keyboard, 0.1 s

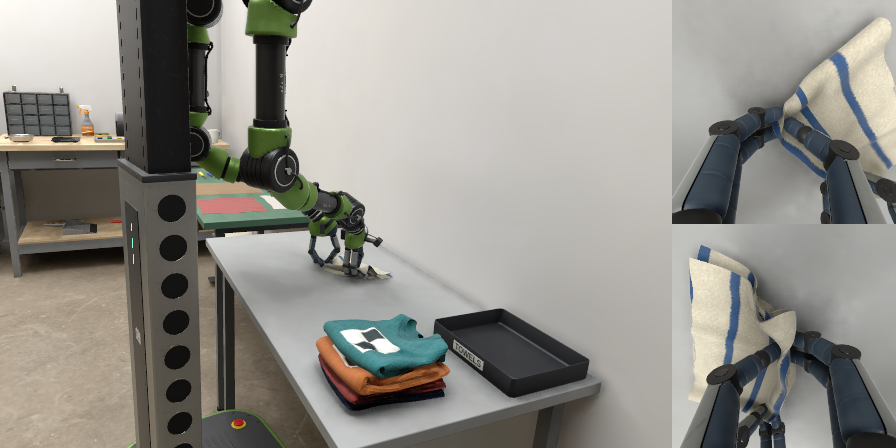R 83 551 1456, 3 100 9, -39 9 -92, 1, tips 0 -8 142, 12 10 145, -12 10 145. L -10 551 1540, 9 100 -1, 100 -9 -3, 0, tips 0 8 143, 12 -10 146, -12 -10 146. Base. Camera 1372, 1 27 96, 100 -5 0

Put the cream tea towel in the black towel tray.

R> d2 r7 w1 x1 L> d1 r7 w1 x1
